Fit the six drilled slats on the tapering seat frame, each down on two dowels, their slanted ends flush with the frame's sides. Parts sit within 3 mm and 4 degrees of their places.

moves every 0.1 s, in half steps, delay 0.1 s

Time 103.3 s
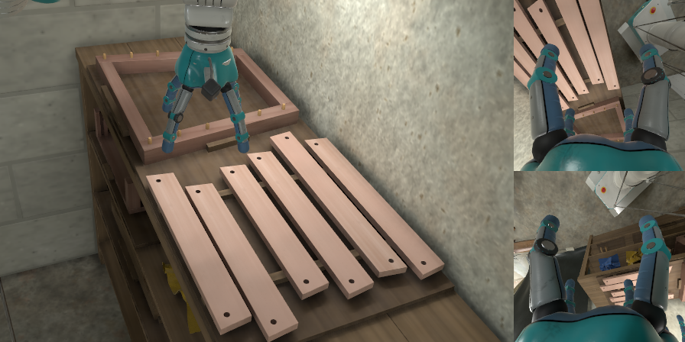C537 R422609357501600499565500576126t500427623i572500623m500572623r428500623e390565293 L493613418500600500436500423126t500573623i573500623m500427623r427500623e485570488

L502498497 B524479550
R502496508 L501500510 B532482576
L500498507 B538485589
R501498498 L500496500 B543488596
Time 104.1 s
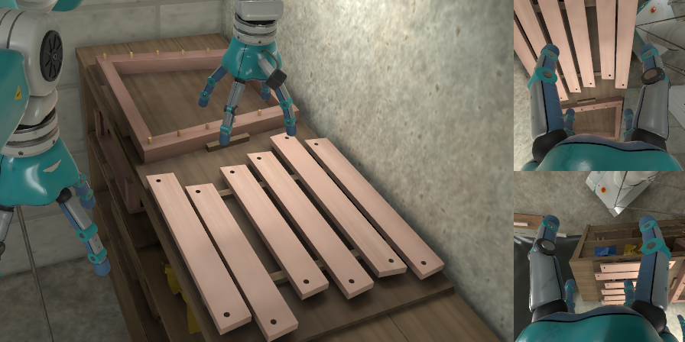C537 R459609356500600500538500593126t500427623i572500623m500572623r428500623e448565286 L508614436500600501463501407126t500573623i573500623m500427623r427500623e477570501

B522500554
B512502532
L497496501
R494496498 L497496498
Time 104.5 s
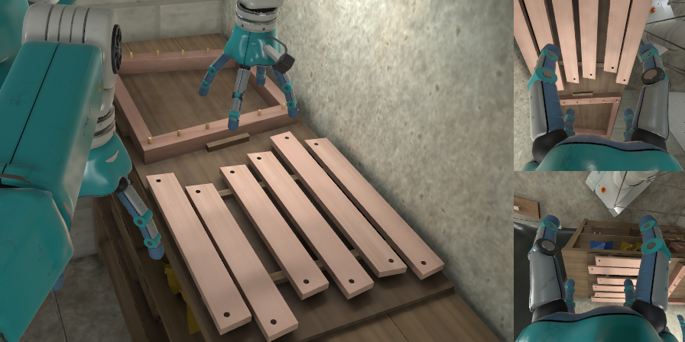C537 R467609360500600500529500596126t500427623i572500623m500572623r428500623e461565289 L507614444500600501472501404126t500573623i573500623m500427623r427500623e470570506

hold
hold
hold
hold
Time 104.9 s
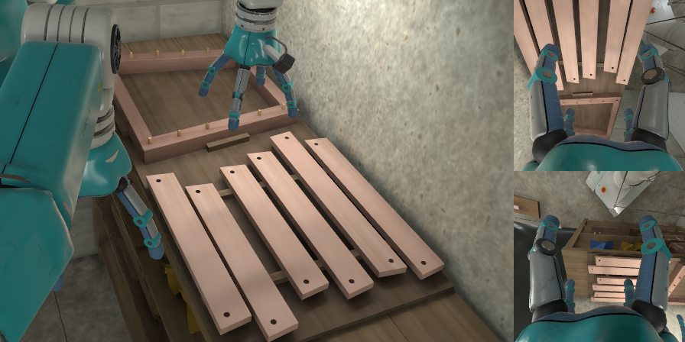C537 R467609360500600500529500596126t500427623i572500623m500572623r428500623e462565289 L507614444500600501472501404126t500573623i573500623m500427623r427500623e471570506

B500500500
R497502501e502514501
R500510500e503528502 Le501508498
R500514500e503534502 Le501512498
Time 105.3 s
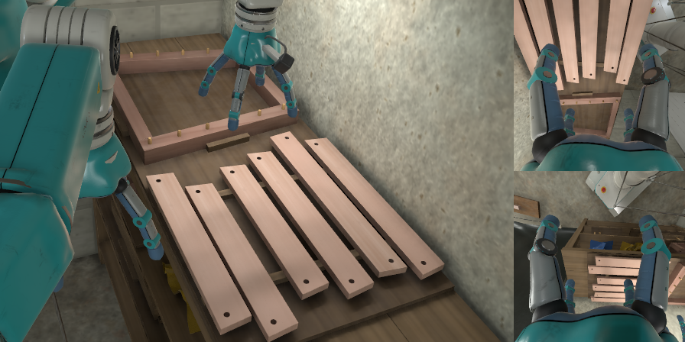C537 R467610360501600500529500596126t500427623i572500623m500572623r428500623e462568289 L507614444500600501472501404126t500573623i573500623m500427623r427500623e471571506

R497510501e503528502
Re502516501
hold
hold
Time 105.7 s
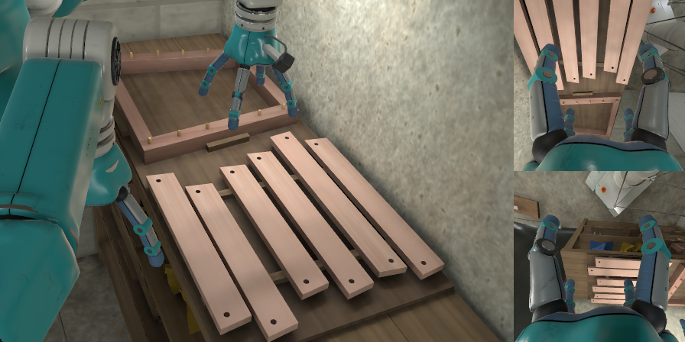C537 R466612360500600500529500596126t500427623i572500623m500572623r428500623e462572289 L507614444500600501472501404126t500573623i573500623m500427623r427500623e471572506

hold
L498498499
L494502494496500502500
L488504485493498507500
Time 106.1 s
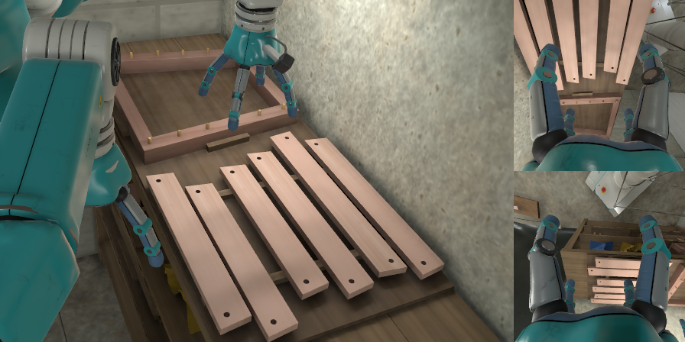C537 R466612360500600500529500596126t500427623i572500623m500572623r428500623e462572289 L507614443499600500472500404126t500573623i573500623m500427623r427500623e471572506

L481508475488496511500
L474512466484494513500e499498502
L466514458478492519500e498494499
L459512449475488524500e500500500
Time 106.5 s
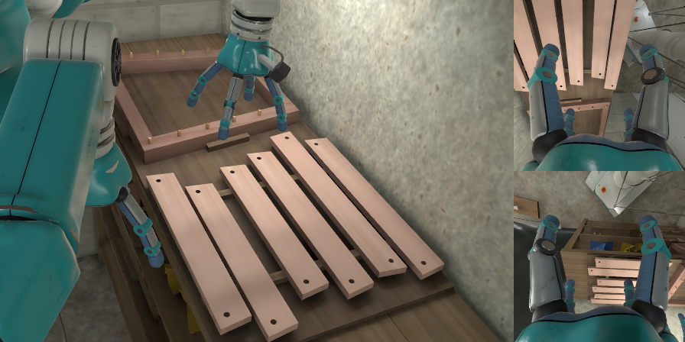C537 R466612360501600500529500596126t500427623i572500623m500572623r428500623e462572289 L501617436489599488477485404126t500573623i573500623m500427623r427500623e471573505

L452510442473484530500e504506498
L448506434468480537500e504506498
L444500429467474543500e504506498
L446492426466468547500e503510499
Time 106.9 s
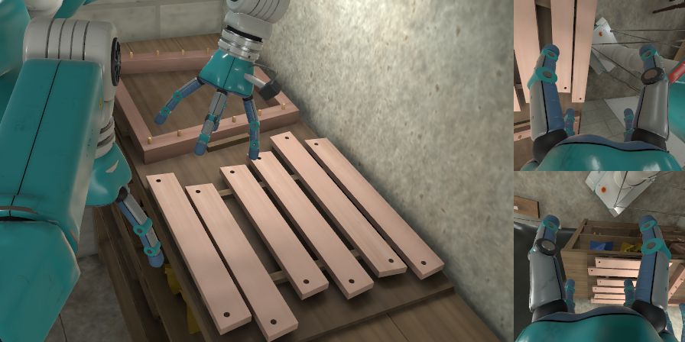C537 R467612360500600500529500596126t500427623i572500623m500572623r428500623e462572289 L490619421467587463499461408126t500573623i573500623m500427623r427500623e472574505

L448484422466460554500e501510498
Re502500501 L456476422471454562500e504508498
Re502500501 L471470425475448567500e504508498
Re502500501 L486470428478442572500e504510498
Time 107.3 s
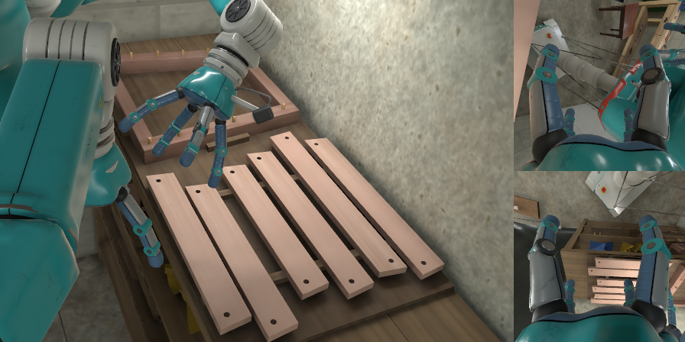C537 R466612360500600500529500596126t500427623i572500623m500572623r428500623e462571289 L480614403452556433549453426126t500573623i573500623m500427623r427500623e474576504

L503474435484436578500e504510498
L523484443491432583500e504510498
L542500456497428587500e504508498
L554520466504424592500e504510498
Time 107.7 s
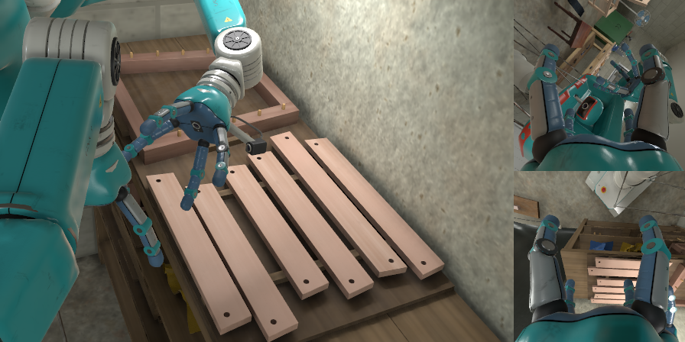C537 R466612360500600500529500596126t500427623i572500623m500572623r428500623e462572289 L485611390469524408594497467126t500573623i573500623m500427623r427500623e474578503

L563538477512422594500e505512496
L567552489517422593500e508512491
L565558500521426588500
L559556506519428583500
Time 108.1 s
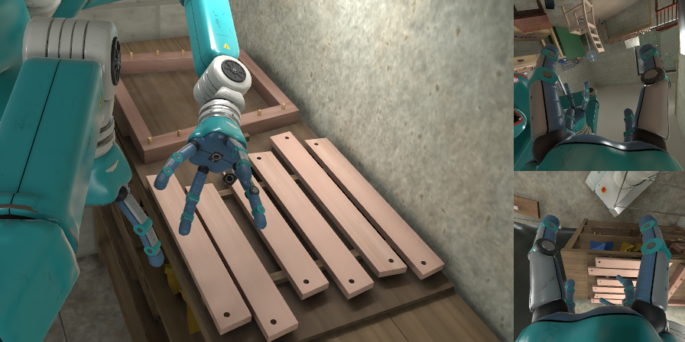C537 R466612360501600500529500596126t500427623i572500623m500572623r428500623e462572289 L500622386507528404575562524126t500573623i573500623m500427623r427500623e476580502

L551552510520430578500
L539552517521432574500
L527550525521434569500
L511550531522436568500
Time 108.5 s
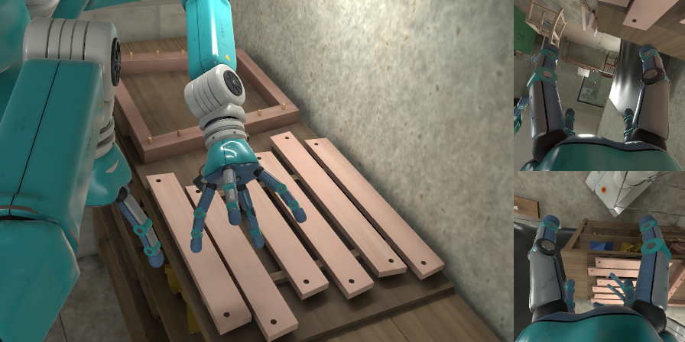C537 R466612360500600500529500596126t500427623i572500623m500572623r428500623e462572289 L510634390530553421510581558126t500573623i573500623m500427623r427500623e480581499

L497550537524438564500
L483548539527442557500
L474542543528446552500
L467534546528450548500
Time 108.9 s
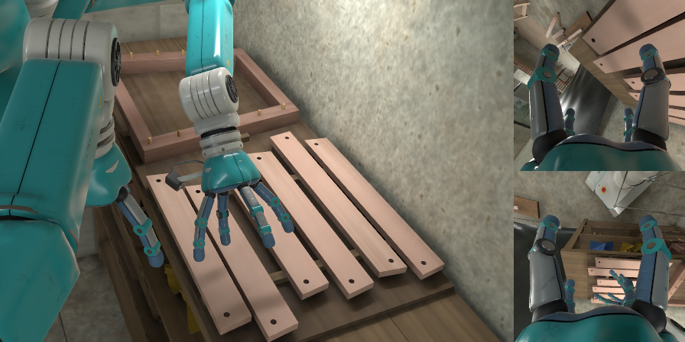C537 R466612360500600500529500596126t500427623i572500623m500572623r428500623e462572289 L507646399528580447450559563126t500573623i573500623m500427623r427500623e483582495

L462528547532454543500
L457522546531458537500
L458514544529464532500
L461506541528470526500
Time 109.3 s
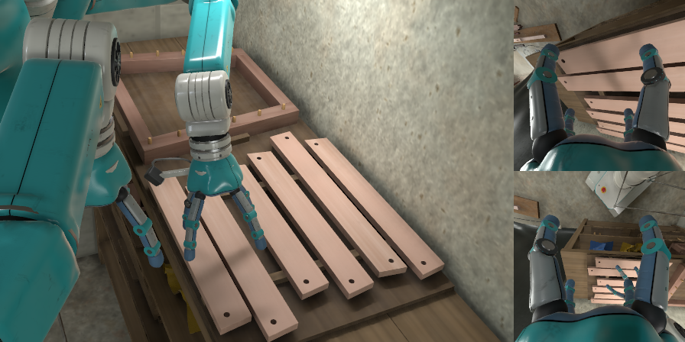C537 R467612360500600500529500596126t500427623i572500623m500572623r428500623e462572289 L499652410515596475418526551126t500573623i573500623m500427623r427500623e485582493

L464502536526474522500
L467500531524478518500
L472496527520482513500
L478494522517486511500
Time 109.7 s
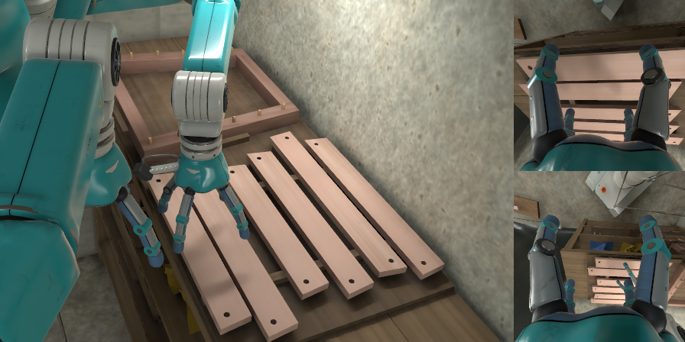C537 R467612360500600500529500596126t500427623i572500623m500572623r428500623e462572289 L492653417504600494408506539126t500573623i573500623m500427623r427500623e487581490

L484494516512490508500
L491496511507496504500
hold
hold
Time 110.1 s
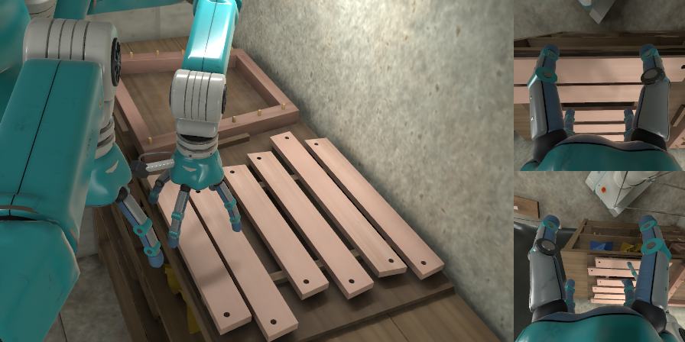C537 R467612360500600500529500596126t500427623i572500623m500572623r428500623e462572289 L490653420500600500406500535126t500573623i573500623m500427623r427500623e488581490

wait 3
L497494501
L497492501
hold
hold
L498504499t500498500i498500500m500502500r502500500
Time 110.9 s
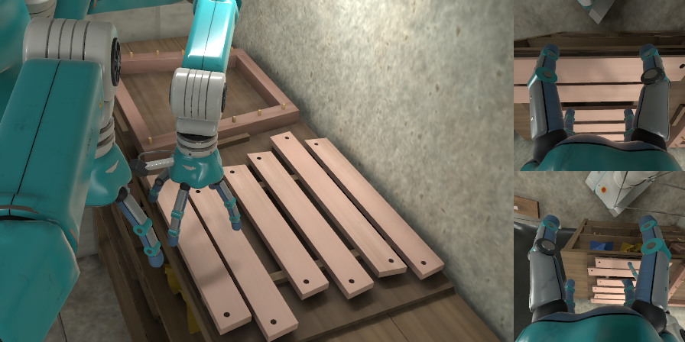C537 R466612360500600500529500596126t500427623i572500623m500572623r428500623e462572289 L489653420500600500406500535126t500573623i573500623m500427623r427500623e488581490

L497512498t500490500i490500500m500510500r510500500
L497514498500498500500t500488500i488500500m500512500r512500500
L498512499t500489500i489500500m500511500r511500500
L498514499t500492500i489500500m500511500r511500500
